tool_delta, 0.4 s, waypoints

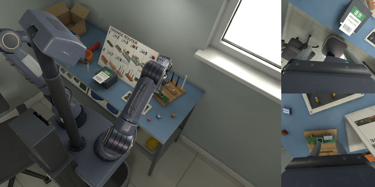R 206 1038 876, 0 100 0, -64 0 77, 50. L -301 907 876, 0 100 0, 98 0 -22, 110. Base. Camera 1119, 7 79 61, 100 -8 0

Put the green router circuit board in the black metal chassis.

R502500544 L500500500
